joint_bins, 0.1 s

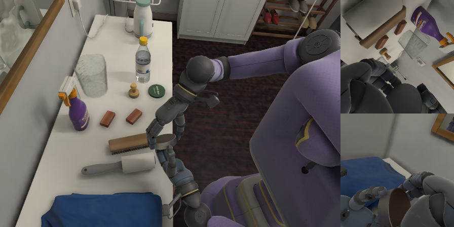R joints 43 35 -26 119 49 -87 43, 504 -168 201, -5 35 -93, 99 17 1, 61, tips 20 19 105, 26 97 105, 7 97 105. L joints 37 -5 -41 67 120 -40 82, 520 -153 185, 13 -66 74, -13 73 67, 61, tips 17 -3 106, 26 -79 107, 7 -79 107. Torso joints 338. Camera 633 126 735, -22 -56 -80, -97 23 11

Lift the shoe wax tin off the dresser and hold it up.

129 128 128 127 128 128 128 143 128 120 131 128 133 127 128 133 127 128 128 128 128 128 128 128 142 128 128 128 128 128 128 128 128 128 128
